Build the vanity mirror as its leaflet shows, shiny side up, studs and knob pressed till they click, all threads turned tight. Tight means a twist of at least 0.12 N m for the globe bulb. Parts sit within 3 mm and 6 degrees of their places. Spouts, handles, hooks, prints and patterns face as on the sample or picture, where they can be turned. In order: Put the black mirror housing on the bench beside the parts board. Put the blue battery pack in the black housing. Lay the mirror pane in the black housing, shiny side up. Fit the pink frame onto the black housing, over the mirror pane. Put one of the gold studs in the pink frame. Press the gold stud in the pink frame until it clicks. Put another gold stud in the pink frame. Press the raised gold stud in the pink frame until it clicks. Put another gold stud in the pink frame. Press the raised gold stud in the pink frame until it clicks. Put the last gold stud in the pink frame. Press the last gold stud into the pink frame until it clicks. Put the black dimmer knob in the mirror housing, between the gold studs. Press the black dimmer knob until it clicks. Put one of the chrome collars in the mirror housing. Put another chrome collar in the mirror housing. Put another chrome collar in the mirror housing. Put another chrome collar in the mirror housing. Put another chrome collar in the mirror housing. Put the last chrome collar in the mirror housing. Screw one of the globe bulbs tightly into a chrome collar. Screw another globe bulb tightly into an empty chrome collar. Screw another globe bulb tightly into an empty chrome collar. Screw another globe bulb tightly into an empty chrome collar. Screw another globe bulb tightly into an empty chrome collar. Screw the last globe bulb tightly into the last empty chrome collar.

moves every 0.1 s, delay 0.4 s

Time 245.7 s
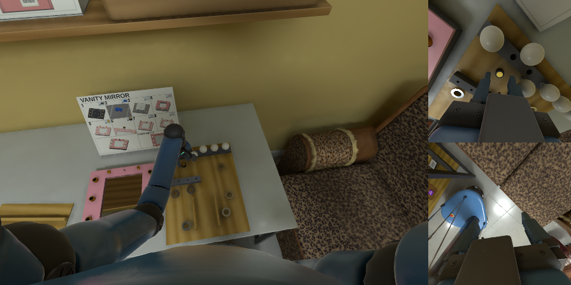C557 R628695225500600500590500456094e552653241 L463710356500600500577500564039e452648277

L499513500
L500517499
L500515499
L500510500
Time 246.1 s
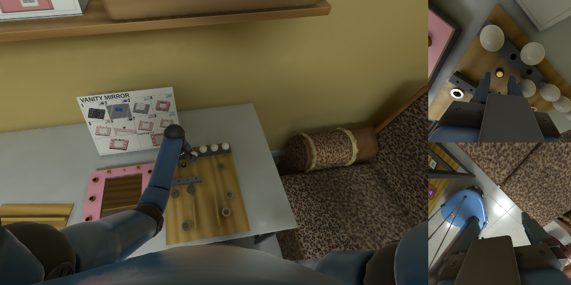C557 R628695225500600500590500456094e552653241 L463711356500600500577500564039e452648276

L500505500
hold
hold
L500499500500500500461
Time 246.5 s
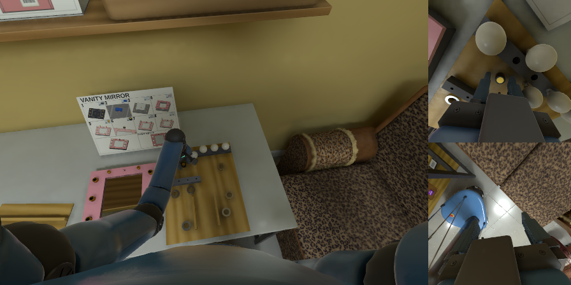C557 R628695225500600500590500456094e552653241 L463718356500600500577500564039e452648277

hold
hold
hold
hold
L500500500
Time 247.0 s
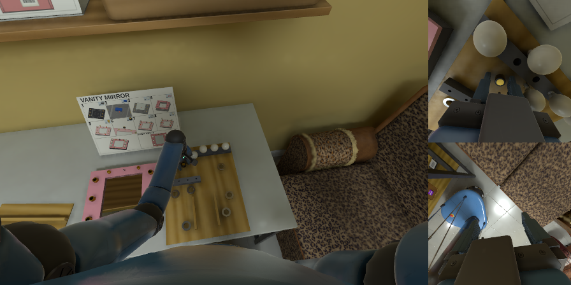C557 R628695225500600500590500456094e552653241 L463719356500600500577500564039e452648277

L500499500
L500493500
L500484500
L498472500
L494464499
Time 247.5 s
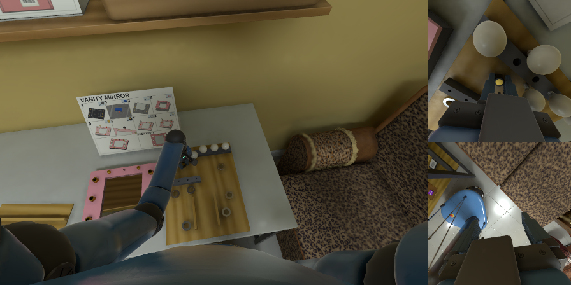C557 R628695225500600500590500456094e552653241 L463719356500600500577500564022e452648277

L478467496
L462475494499499500500
L452482493
L448487493500499501500
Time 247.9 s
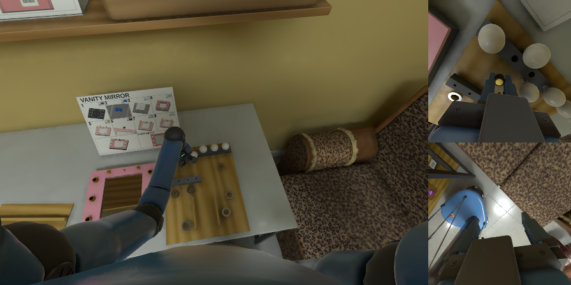C557 R628695225500600500590500456094e552653241 L463712356500600501577499564022e452648276

L447492492500498501500
L447495492
L447498492500499500500
L447501493
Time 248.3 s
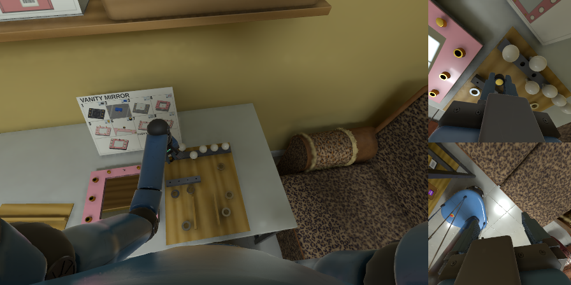C557 R628695225500600500590500456094e552653241 L448700354501600500576499565022e447649274

L447505493500499501500
L448508493500498501500
L453511493
L459513494500499501500
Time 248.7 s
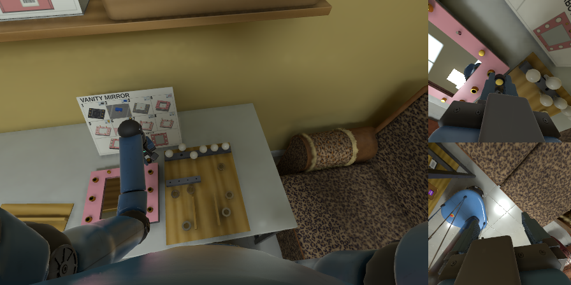C557 R628695225500600500590500456094e552653241 L422698350501600500575499567022e440649273

L474514496
L490514498
L498509500
hold
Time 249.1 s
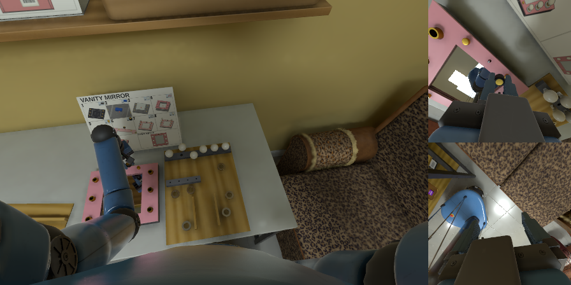C557 R628695225500600500590500456094e552653241 L400702346501600500573499568022e433648274

hold
hold
L500503500
L500506500
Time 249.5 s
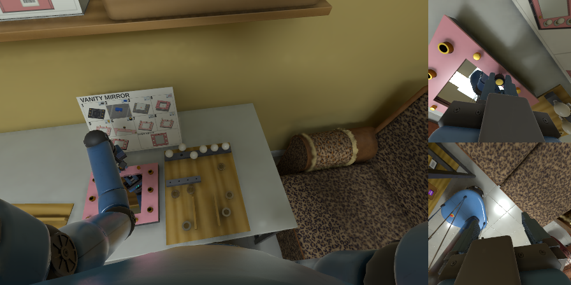C557 R628695225500600500590500456094e552653241 L395707346500600500573500568022e432647275

L500507500
L500506500
hold
hold
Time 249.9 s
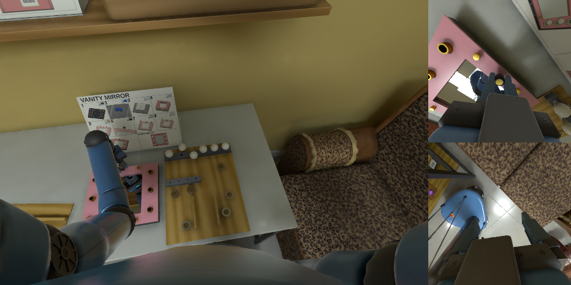C557 R628695225500600500590500456094e552653241 L395707346500600500573500568022e432647275

L499502500
hold
L500499500500500500512
hold
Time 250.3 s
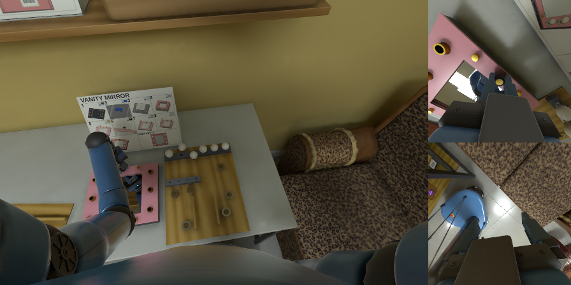C557 R628695225500600500590500456094e552653242 L395709346500600500573500568022e432647275

hold
hold
hold
hold
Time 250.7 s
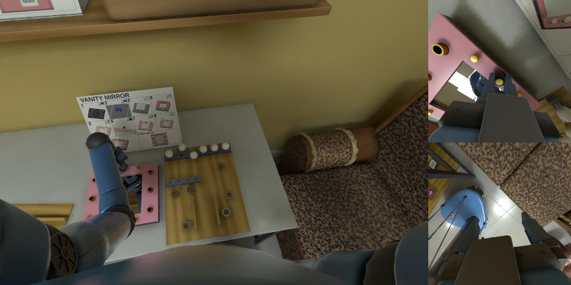C557 R628695225500600500590500456094e552653241 L395710346500600500573500568022e432647274

hold
L500495499
L500489499
L500487500
L500488500
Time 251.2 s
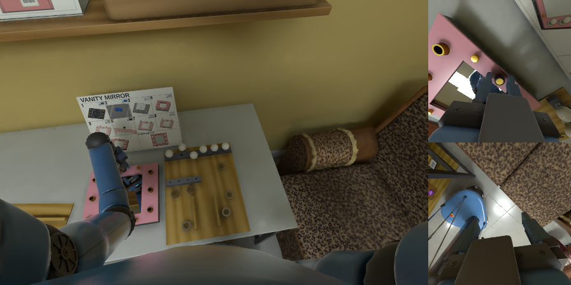C557 R628695225500600500590500456094e552653241 L395710346500600500573500568034e432647275

L500493500
L500498500
hold
L500500500500500500466
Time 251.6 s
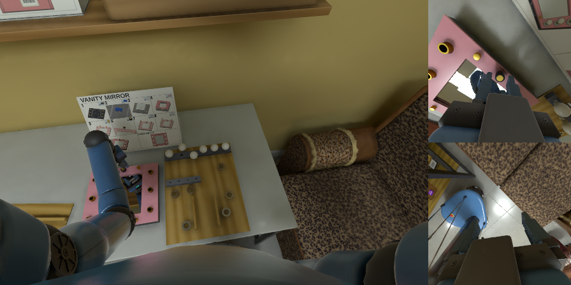C557 R628695225500600500590500456094e552653241 L395706346500600500573500568034e432647274

hold
hold
hold
hold
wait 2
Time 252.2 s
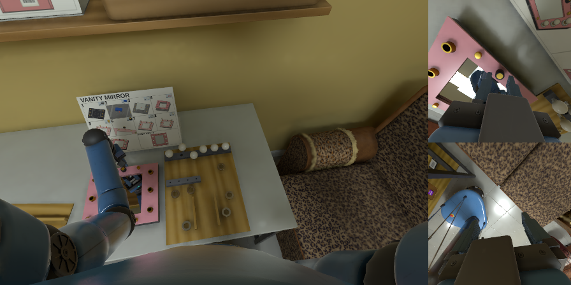C557 R628695225500600500590500456094e552653241 L395704346500600500573500568033e432647274

hold
L500503500
L500508500
L500512500
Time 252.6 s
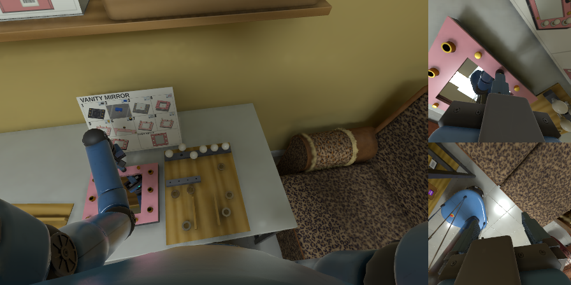C557 R628695225500600500590500456094e552653241 L395704346500600500573500568000e432647274

L500513500
L500512500
L500517500
L500519500
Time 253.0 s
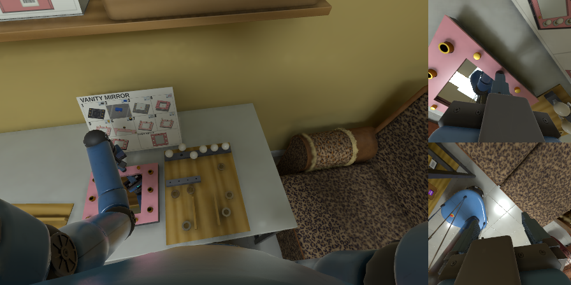C557 R628695225500600500590500456094e552653241 L395707346500600500573500568000e432647275

hold
hold
hold
L500518500499500499500
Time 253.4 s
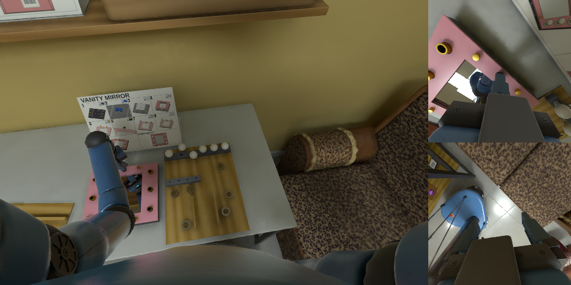C557 R628696226500600500590501456094e550654243 L394708348499600501573500568000e430647277

L500515500
L500508500
L500502500
L500495500
L500492500
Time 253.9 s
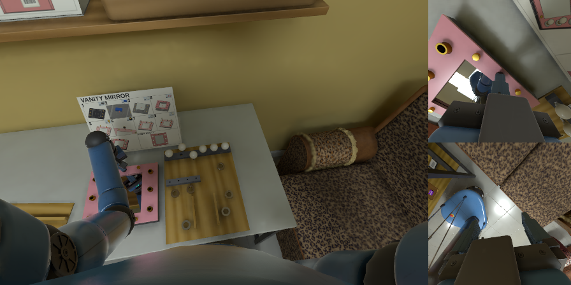C557 R628696226500600500590500456094e551654243 L394708347500600501573500568000e431647277

hold
L501497499
L500499500
hold
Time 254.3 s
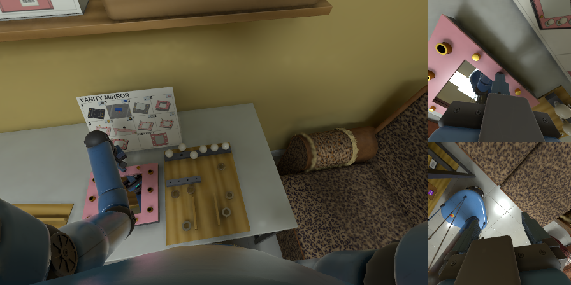C558 R628695225500600500590500456094e552653241 L395706345500600500573500568000e432647274

hold
hold
hold
L500500500
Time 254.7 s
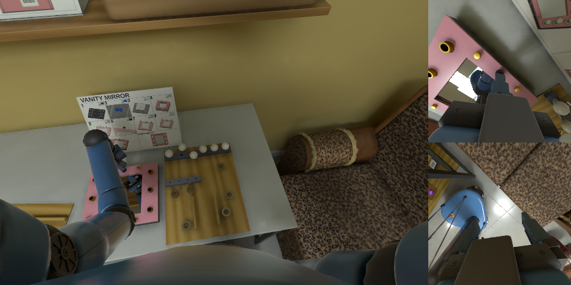C557 R628695225500600500590500456094e552653242 L395705346500600500573500568000e432647275

hold
hold
hold
L500493500
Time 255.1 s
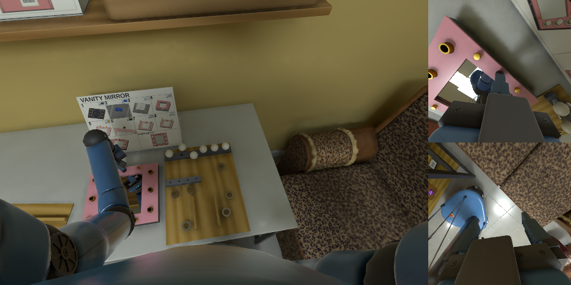C557 R628695225500600500590500456094e552653241 L395706346500600500573500568000e432647275

L503486499500500500540
L516485493500501500540
L530490487500502500540
L541498483500503500540
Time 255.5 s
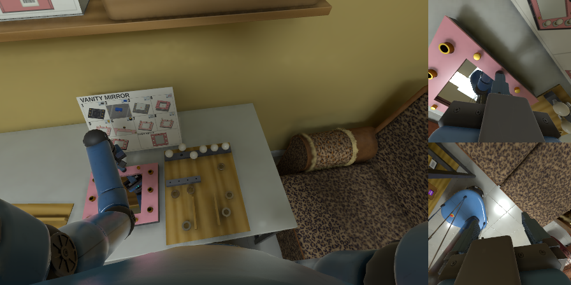C557 R628695225500600500590500456094e552653241 L395705346500600500573500568000e432647275

L547504480500504500534
L549507479500505500500
L549507479499505499500
L548507480499504499500
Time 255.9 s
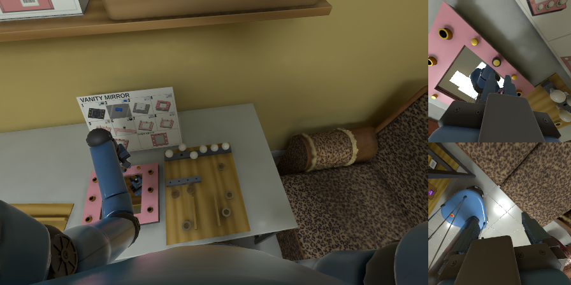C557 R628695225500600500590500456094e552653241 L407700341500600500575500566034e438650268

L549507480500504500500
L549507479500504500500
L548507480500504499500
L545508481500504499500
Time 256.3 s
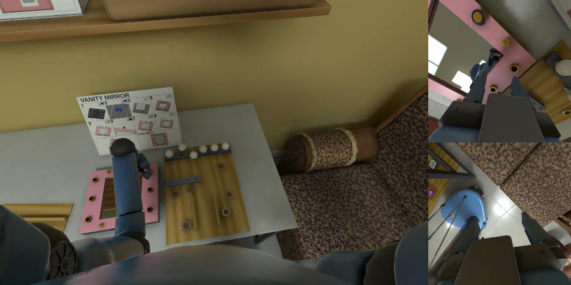C557 R628695225500600500590500456094e552653241 L426703333500600500579500561054e444653258

L540509483500504499500
L526511490
L512512496
L504509499
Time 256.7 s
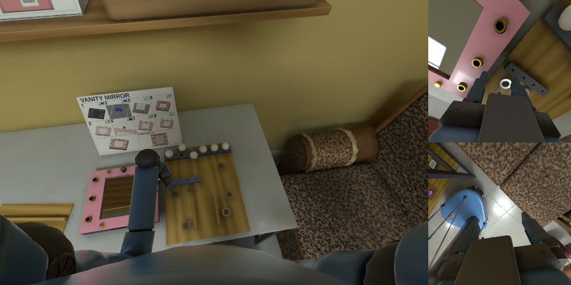C557 R628695225500600500590500456094e552653241 L450706323499600500583501556054e447654243

hold
L500500500
hold
hold
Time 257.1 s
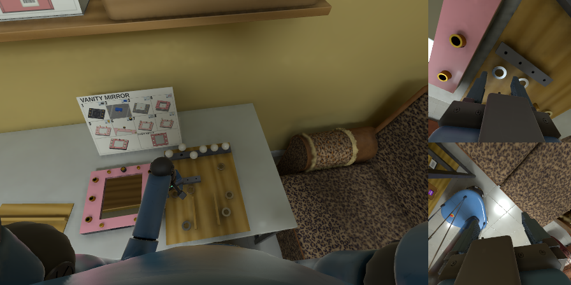C557 R628695225500600500590500456094e552653241 L457711320500600500584500554054e447653241

hold
L500499500
L501499500
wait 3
L500504500
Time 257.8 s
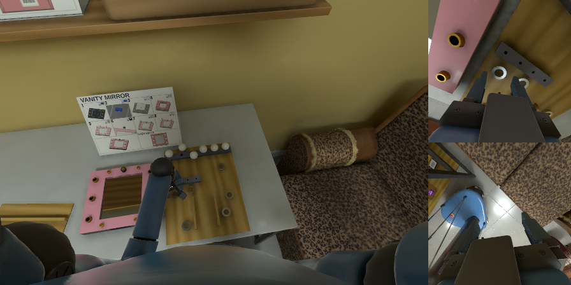C557 R628695225500600500590500456094e552653241 L457711320500600500584500554054e447653241

L500509500
L500514500
L500517500
L500514500
L500510500
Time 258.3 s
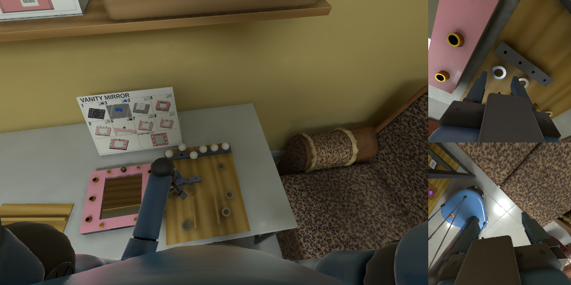C557 R628695225500600500590500456094e552653241 L457711320500600500584500554054e447653241

hold
hold
L500500500
L499500499500500500460
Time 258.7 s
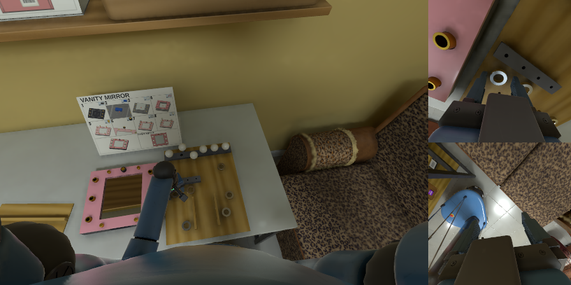C557 R628695225500600500590500456094e552653241 L457718320500600500584500554054e447653241

L499500499500500500460
L500500500500500500460
hold
hold
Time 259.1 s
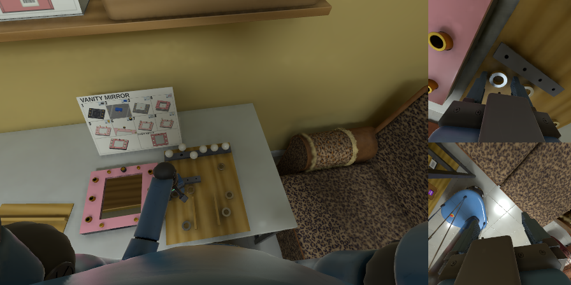C557 R628695225500600500590500456094e552653241 L457719320500600500584500554054e447653241

L500500500500500500460
hold
hold
L500496500
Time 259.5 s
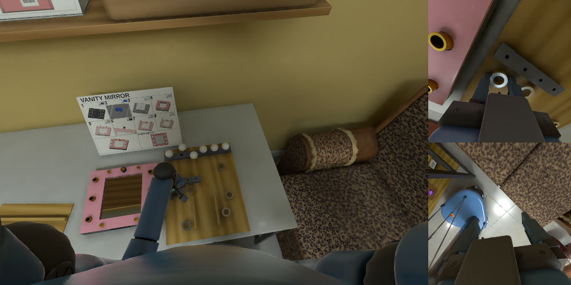C557 R628695225500600500590500456094e552653241 L457719320500600500584500554036e447653241

L500489500
L499479500
L498469500
L487469501500500501500
L469479504501500502500
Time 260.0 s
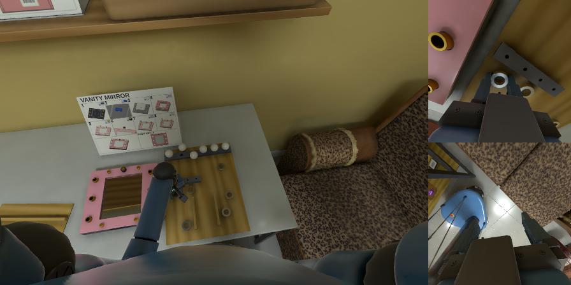C557 R628695225500600500590500456094e552653241 L457718320500600500584500554036e447653241

L455489507
L450495508502499502500
L448498507502499503500
L447499507502499503500
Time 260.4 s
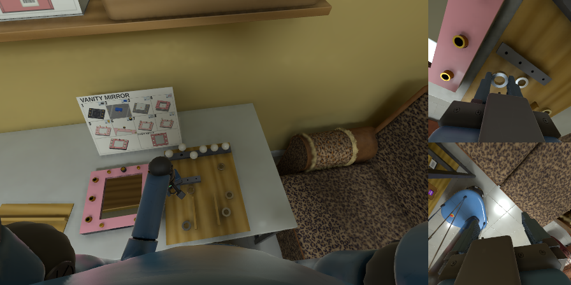C557 R628695225500600500590500456094e552653241 L453706321500600501584500554036e447653241

L447499508502499502500
L448499508502500502500
L448498508502500503500
L447498508502499503500
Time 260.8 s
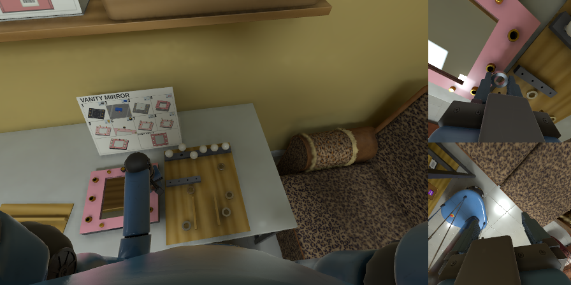C557 R628695225500600500590500456094e552653241 L431704323497600503584500555036e448653244

L447499508502499503500
L447499507502499502500
L447498507502499502500
L448498508502500503500
